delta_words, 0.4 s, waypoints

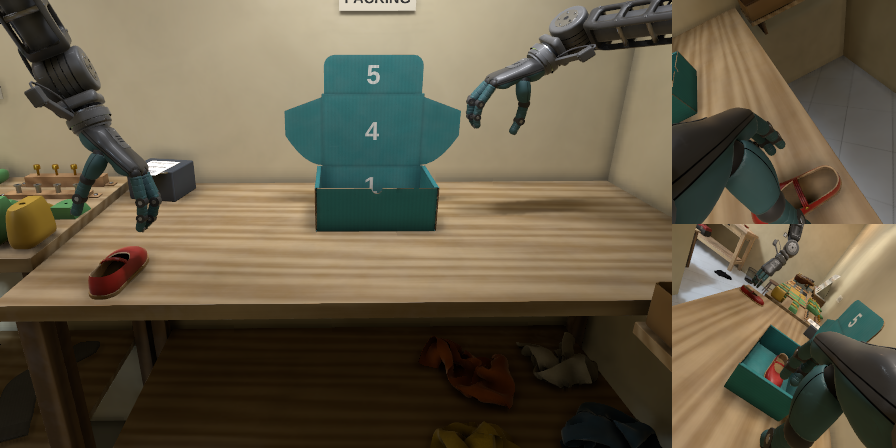R 320 193 1018, -18 98 -1, -98 -18 -3, 63, tips 15 8 124, 21 85 125, 4 85 125, -12 86 121. L -357 284 746, -25 95 -19, -97 -25 2, 87, tips 15 4 125, 21 -98 125, 4 -97 125, -12 -98 122. Base. Camera 397, 0 37 93, 100 0 0

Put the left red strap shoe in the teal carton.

R right 0 tipaway 0 close 1t500500500m500499500r499500501 L left 6 down 25 near 4 cw 1 open 1t500500500i500500499m500499499r500500500 B500500500
